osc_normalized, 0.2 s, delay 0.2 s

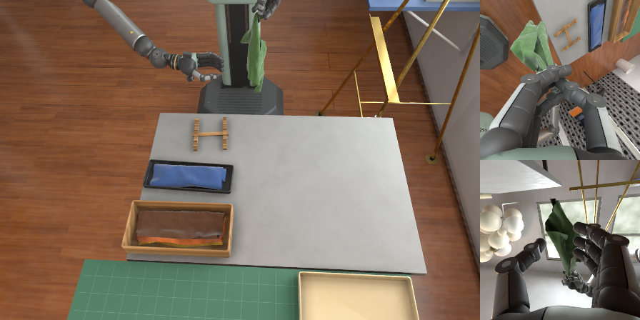R 496 -40 917, 18 98 -8, -98 18 0, 40, tips 0 -30 145, 23 28 146, 0 28 147, -23 28 147. L 512 126 1181, 28 -40 -87, 81 -39 44, 0, tips 0 3 143, 23 8 143, 0 -9 150, -23 7 143. Base. Camera 1513 134 1870, -54 -6 -84, -5 100 -4

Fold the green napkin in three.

[-0.050, 0.063, 0.047, 0.013, -0.015, -0.121, 0.42, 0.000, 0.003, 0.000, 0.000, -0.008, 0.000, 0.000, 0.000, 0.000, 0.000, 0.000, 0.000, 0.000, 0.000, 0.000, 0.000, 0.000, 0.000, 1.00, 0.000, 0.000, 0.000, 0.000, 0.000, 0.000, 0.000, 0.000, 0.000, 0.000, 0.000, 0.000, 0.000, 0.000, 0.000]
